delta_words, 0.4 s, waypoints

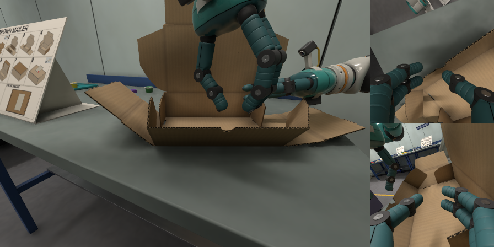R 148 62 331, -99 16 1, 5 23 97, 27, tips 0 -23 145, 12 22 147, -12 20 147. L 69 48 206, 20 97 -14, -69 24 69, 29, tips 0 24 146, 12 -22 147, -12 -22 147. Base. Head 4 22. Camera 152, 0 38 93, 100 0 0

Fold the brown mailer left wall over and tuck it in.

R down 14 tipnear 3 tipleft 1 open 3t500499500i500500500m500506500 L right 1 up 2 away 24 tipaway 1 cw 39 tipleft 2 open 26t500516500i500484500m500484500 B500500500 E500499
